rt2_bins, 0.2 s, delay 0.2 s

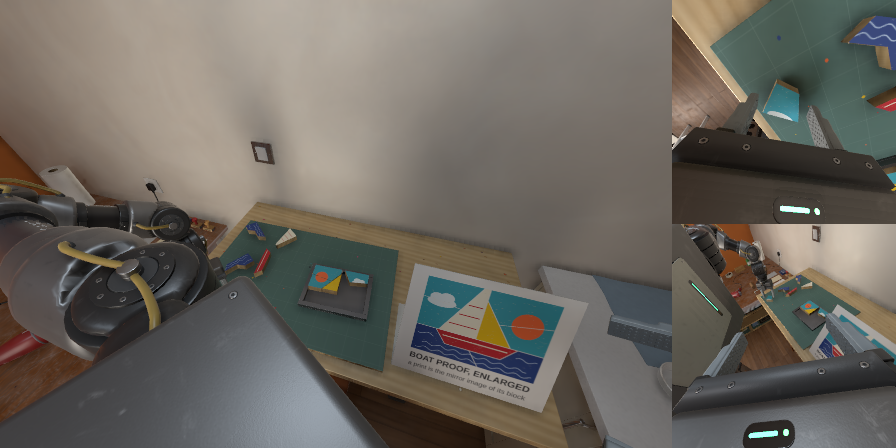R 324 -60 1398, -9 91 -41, 100 9 0, 110. L 116 600 986, 0 0 -100, 98 -18 0, 69. Base. Camera 107 61 1630, 51 54 -67, 73 -69 0

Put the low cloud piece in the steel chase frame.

0 128 128 128 128 128 128 0 128 128 126 128 128 128 96 128 128 128
